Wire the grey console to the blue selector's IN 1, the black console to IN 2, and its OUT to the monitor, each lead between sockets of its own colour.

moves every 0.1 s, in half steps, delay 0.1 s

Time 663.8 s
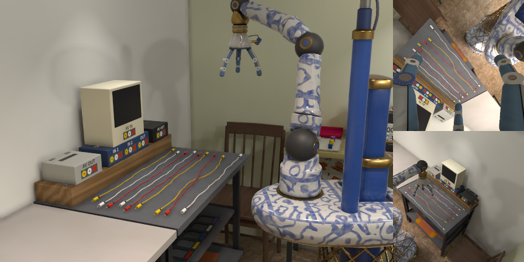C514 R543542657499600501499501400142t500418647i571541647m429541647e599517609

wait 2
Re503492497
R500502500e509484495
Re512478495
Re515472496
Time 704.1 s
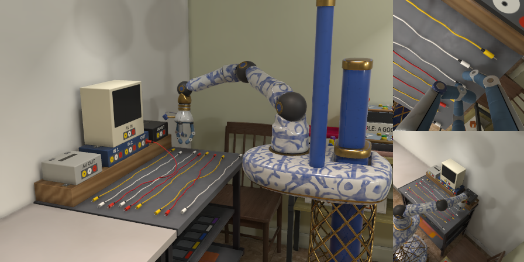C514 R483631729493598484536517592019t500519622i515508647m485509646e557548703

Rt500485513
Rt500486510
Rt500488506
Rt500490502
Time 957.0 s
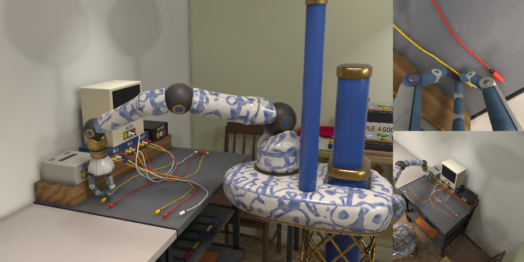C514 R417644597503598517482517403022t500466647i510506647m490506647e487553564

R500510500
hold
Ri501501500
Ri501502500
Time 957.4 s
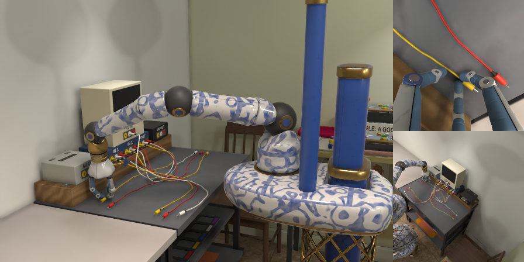C514 R417645597503598517482517403021t500466647i510505646m490506646e487554564

Ri501503501m499501501
hold
Ri501503502m498502501
Rm497502501
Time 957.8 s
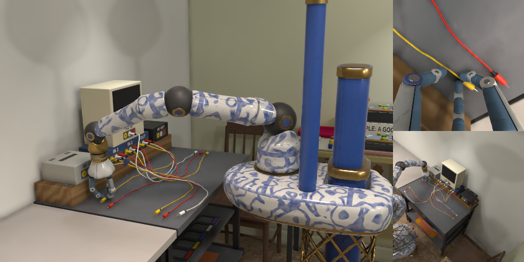C514 R417645597503598517482517403022t500466647i510506646m490506646e487554564

Ri498499500m501499500
Ri487492492m513492492
hold
Ri490495494m511495494
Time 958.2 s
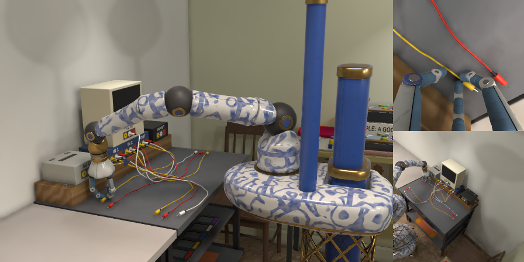C514 R417645597503598517482517403017t500466647i507503645m492503645e487554564

Ri492499496m508500496
Ri493501497m507501497
Rm506502497
Ri494501498m506501498
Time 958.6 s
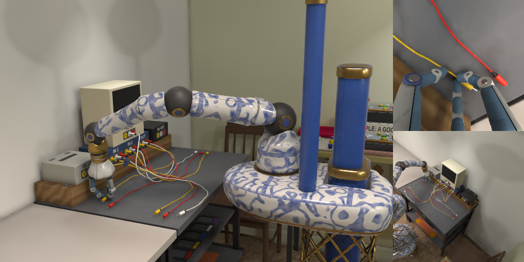C514 R417646597503598517482517403016t500466647i507501644m493501644e487554564

hold
hold
Ri490497493m511496493
Ri486495491m514495491
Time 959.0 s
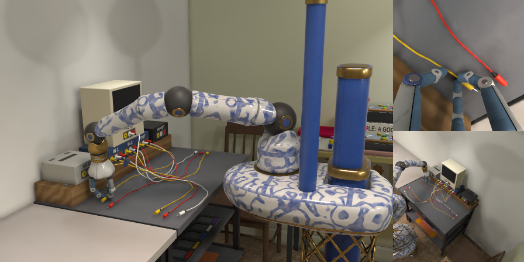C514 R417645597503598517482517403016t500466647i507502645m492502645e487554564

hold
Ri488497493m512497493
Ri489499494m512499494
hold
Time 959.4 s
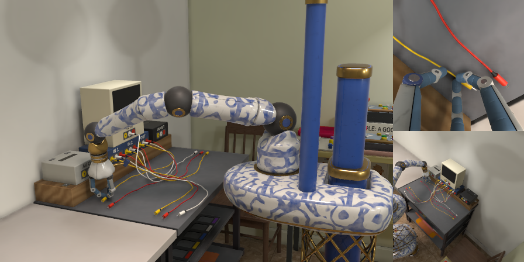C514 R417646597503598517482517403015t500466647i506499643m493499643e487554564

Rm511499494
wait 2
R500478500
R500454500497502502500
R503440501492512503500
R504434502489522505500
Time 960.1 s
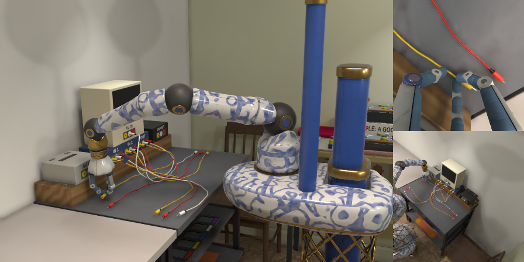C514 R417639597502599515480515403015t500466647i506499643m493499643e489548565

R506432505488528508500
R510434508487532509500
R514440513487534509500
R519444516490534510500e523452501
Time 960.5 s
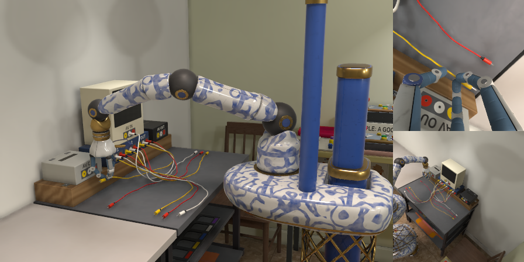C514 R418624598498600506459505409015t500466647i506499643m493499643e493537567

R524448520491534511500e527452496
R528450522492534510500
R529454524494534509500
R530458526497534509500
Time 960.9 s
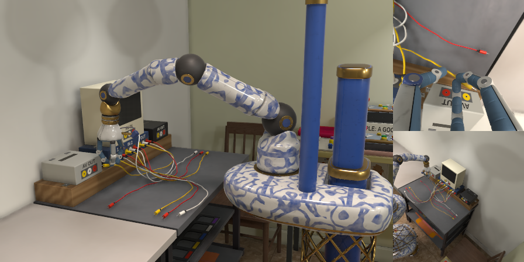C514 R423613602491600500436495423015t500466647i506499643m493499643e499526566

R531460527500536507500
R531460527502536503500
R532462529504536502500
R532466529504536502500
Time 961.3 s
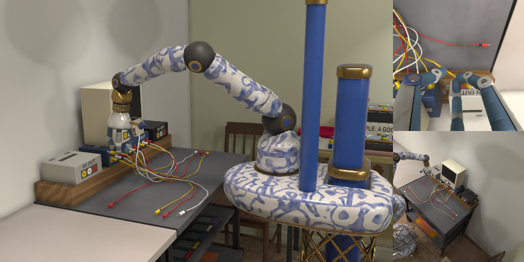C514 R430604608486599504418491443015t500466647i506499643m493499643e506518565

R532470532504536499500e513488484
R529472536504536499500e509494484
R529476538506536501500
R531480542506536501500
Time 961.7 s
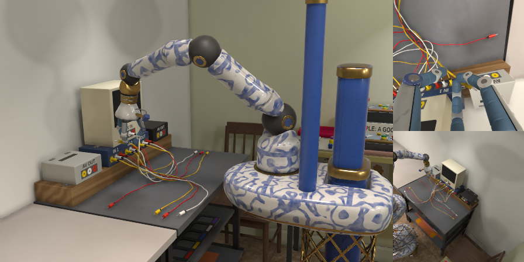C514 R437598616487599511406491468015t500466647i506499643m493499643e508515562

R531484544504536499500
R527490547504536499500
R525496551506536501500
R525500553504538499500e482518502
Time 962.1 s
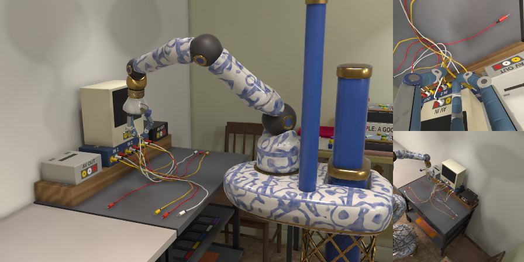C514 R443595626490598517401491495015t500466647i506499643m493499643e508516563

R523506555506536498500
R521512558506536498500
R516516562504536499500
R509520566504534499500
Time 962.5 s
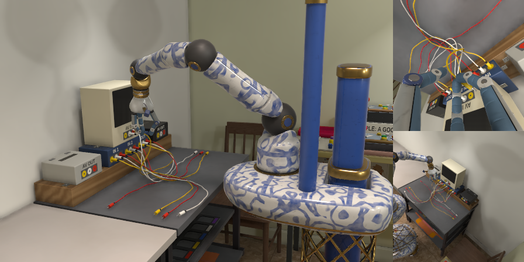C514 R448596639497597523403491523015t500466647i506499643m493499643e502521566

R495528567504524499500
R482532561503512498500
R469532546502504499500e469548543
R460530530e473544535
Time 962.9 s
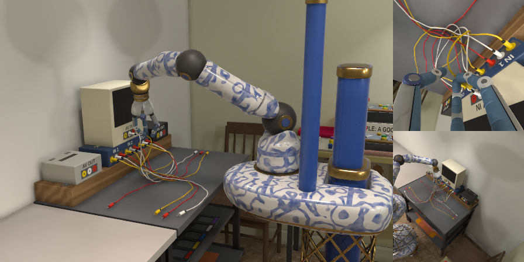C514 R446603653502597525408492538015t500466647i506499643m493499643e495531576

R463522516e482532527
R474516511e489522520
R486508505e496512508
hold
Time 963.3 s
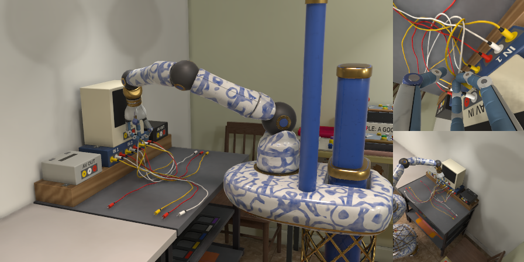C514 R439608657502597525408492538015t500466647i506499643m493499643e492537581

hold
hold
hold
R495504503504498499500
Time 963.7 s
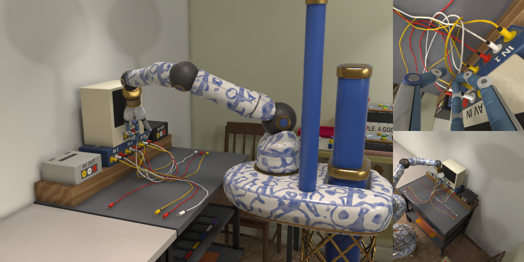C514 R439607657501597525408491537015t500466647i506499643m493499643e492536581

R489506505509498499500
R485504506
R485502506
R490500507
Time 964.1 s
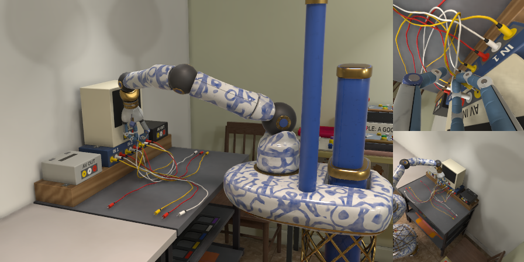C514 R436608658502596529407491536015t500466647i506499643m493499643e491539581

R493500505
R496500501
hold
hold
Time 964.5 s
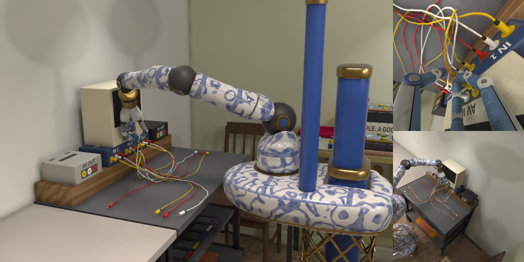C514 R435608659502596529407491536015t500466647i506499643m493499643e490540582

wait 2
R500496500496498505500
R499492503492496510500
R499490503492496510500
R499490503494498509500
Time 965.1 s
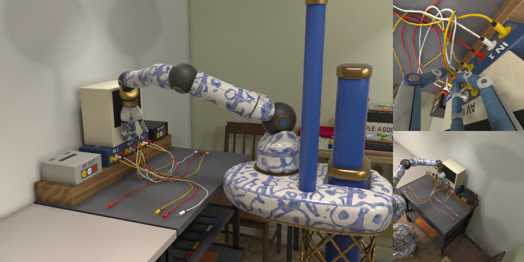C514 R435607659497597525407487535015t500466647i506499643m493499643e492537584

R498494501495498506500
hold
hold
hold
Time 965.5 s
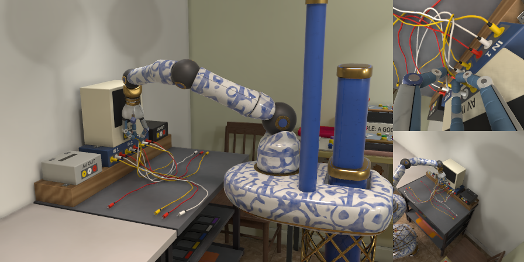C514 R435607659493597522407485534016t500466647i506498643m493498643e493535585

hold
hold
R497496502496500505500
R495492503494498512500
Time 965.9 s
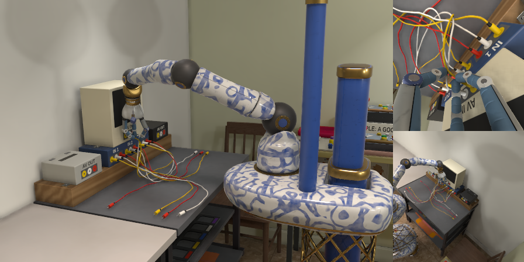C514 R435606659492597521407485535016t500466647i507498643m493498643e493535585

R492492506498496521500
R487496506503494529500
R486498505509494530500
R485500506510496529500e519470482
